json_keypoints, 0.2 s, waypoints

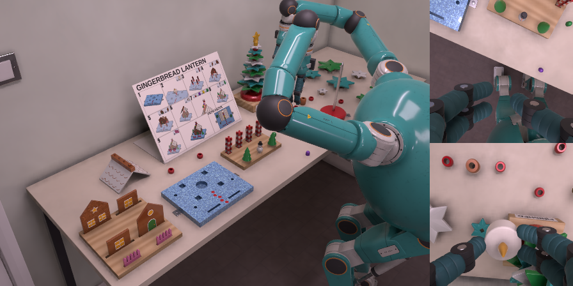R 522 -318 193, 0 1 -100, 20 98 1, 30, tips 0 -24 145, 12 23 146, -12 23 146. L 342 146 306, 0 0 -100, 0 -100 0, 17, tips 0 17 145, 12 -17 147, -12 -17 147. Base. Camera 89 1282 937, 35 -74 -58, -91 -42 0
{"right": {"points": [521.6, -319.0, 312.6, 516.8, -342.3, 192.4, 526.9, -293.8, 192.8], "thumb": [0.0, -23.7, 145.2], "index": [11.5, 23.1, 146.2], "middle": [-11.5, 23.0, 146.1]}, "left": {"points": [341.7, 146.5, 425.9, 341.9, 128.0, 305.9, 341.8, 164.9, 305.9], "thumb": [0.0, 17.4, 145.3], "index": [11.5, -16.5, 146.7], "middle": [-11.5, -16.5, 146.7]}, "base": [0.0, 0.0, 0.000]}

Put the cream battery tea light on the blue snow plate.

{"right": {"points": [521.8, -318.6, 312.5, 518.4, -334.9, 192.3, 525.5, -300.6, 192.6], "thumb": [0.0, -13.8, 142.2], "index": [11.5, 15.5, 144.3], "middle": [-11.5, 15.6, 144.3]}, "left": {"points": [341.9, 146.8, 425.8, 342.0, 128.3, 305.8, 341.9, 165.1, 305.8], "thumb": [0.0, 18.0, 145.5], "index": [11.5, -16.8, 146.3], "middle": [-11.5, -16.8, 146.3]}, "base": [5.0, 29.7, -0.018]}
